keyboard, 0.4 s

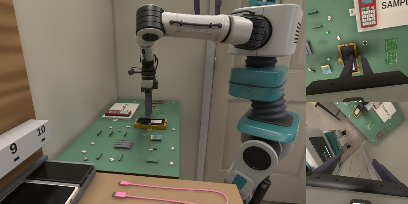R 263 -116 1027, 10 99 6, -47 -1 89, 128. L -22 334 886, 0 100 -1, 13 1 99, 28. Base. Camera 388, 0 30 95, 100 0 0

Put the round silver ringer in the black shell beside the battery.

L> a36 f15 w42
